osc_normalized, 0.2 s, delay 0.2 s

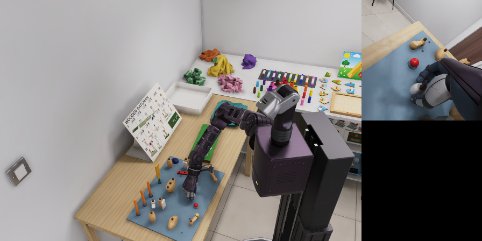R 350 -237 23, 0 0 -100, 50 87 0, 23, tips 13 22 104, 20 58 105, 5 57 105, -8 34 55, -18 33 50. Base. Camera 392 758 1335, -1 -77 -63, -99 8 -8

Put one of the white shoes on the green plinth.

[0.000, 0.000, 0.000, 0.000, 0.000, 0.000, 0.65, 0.000, 0.017, -0.001, 0.000, -0.011, 0.000, 0.000, -0.020, 0.000, 0.000, 0.000, 0.000, 0.000, 0.000, 0.000, 0.000, 0.000, 0.000]
